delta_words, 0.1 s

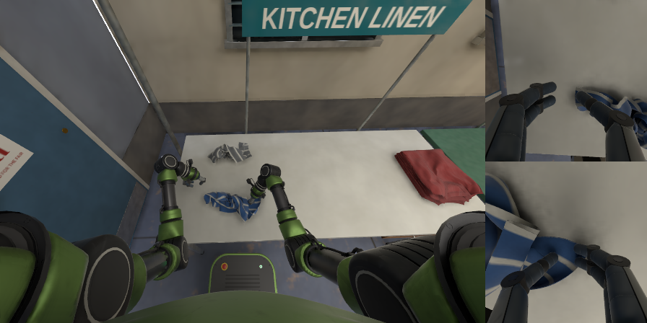R 76 878 352, -2 100 3, 71 0 70, 23, tips 0 -21 146, 12 20 146, -12 20 147. L -253 791 407, 0 99 10, 100 0 4, 30, tips 0 24 146, 12 -23 146, -12 -23 146. Base. Head 0 55. Camera 1678, 0 82 57, 100 0 0

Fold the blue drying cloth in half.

R down 5 tipaway 0 open 1t500500500i500500500m500500500 L right 0 open 1t500500500i500500501m500499500 E500499
